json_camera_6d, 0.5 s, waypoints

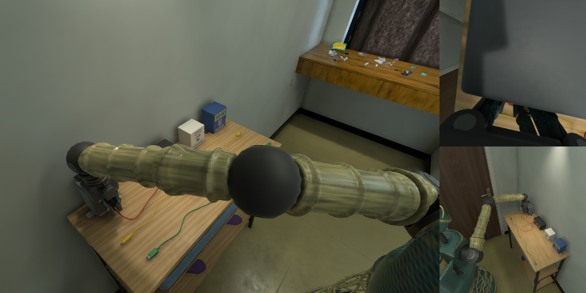R -357 198 756, -2 73 68, 61 -53 59, 13. Base. Camera 1511, 5 -76 -65
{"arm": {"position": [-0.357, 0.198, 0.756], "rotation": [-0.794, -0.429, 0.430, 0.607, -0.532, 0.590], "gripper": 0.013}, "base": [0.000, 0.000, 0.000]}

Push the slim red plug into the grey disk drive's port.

{"arm": {"position": [-0.356, 0.198, 0.755], "rotation": [-0.794, -0.431, 0.428, 0.607, -0.532, 0.590], "gripper": 0.027}, "base": [0.000, 0.000, 0.000]}
